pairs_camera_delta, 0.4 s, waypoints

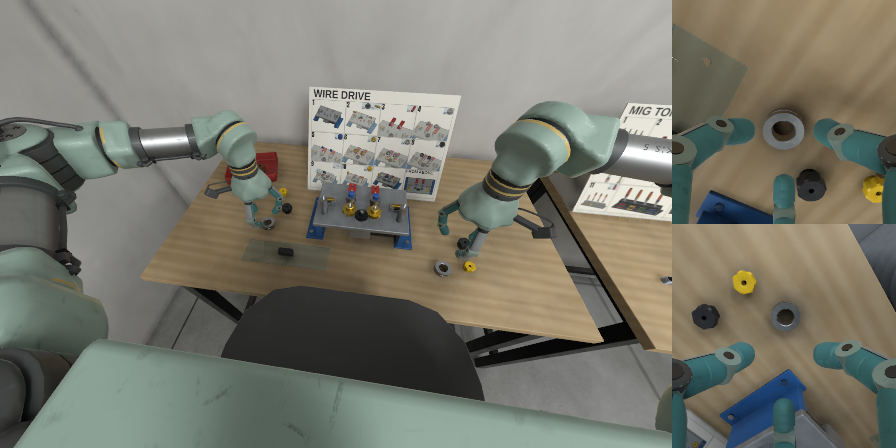R 270 33 487, 0 61 80, -97 20 -15, 50, tips 0 -33 147, 29 17 147, -28 17 146. L -207 -29 630, 0 61 80, -80 -47 36, 51, tips 0 33 146, 29 -17 147, -29 -17 147. Base. Camera 542, 0 -60 -80

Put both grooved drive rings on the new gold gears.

R: position x=+3 y=+51 z=+56 rotation rx=+0.1 ry=-28.2 rz=-37.3 grip=+1 thumb thumb_x=+0 thumb_y=+0 thumb_z=+0 index index_x=+0 index_y=+0 index_z=+0 middle middle_x=+0 middle_y=+0 middle_z=+0 | L: position x=+1 y=+4 z=+9 rotation rx=+0.5 ry=+2.4 rz=+3.1 grip=-1 thumb thumb_x=+0 thumb_y=+0 thumb_z=+1 index index_x=+0 index_y=+0 index_z=+0 middle middle_x=+0 middle_y=+0 middle_z=+0
